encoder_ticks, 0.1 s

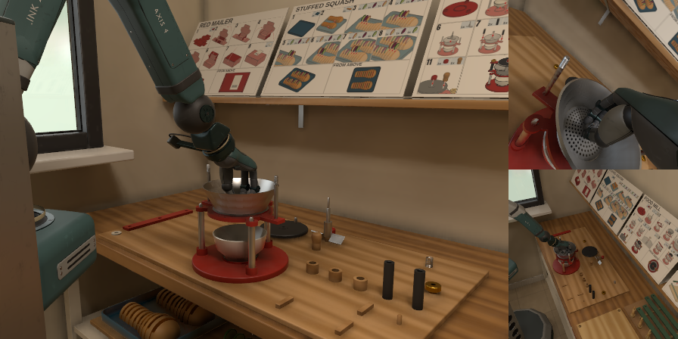R joints 42 15 135 -11 1, 412 -295 142, 6 -3 -100, 73 -68 6, 5, tips 15 36 124, 24 56 125, 7 56 125. Torso joints 650. Base. Camera -472 -366 382, 98 4 -18, 4 -100 0
2526,2218,3587,1925,2064,5,15,36,124,24,56,125,7,56,125,650,0,0,2048

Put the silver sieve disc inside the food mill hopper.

2525,2218,3587,1924,2065,5,15,35,124,24,57,125,7,57,125,650,0,0,2048
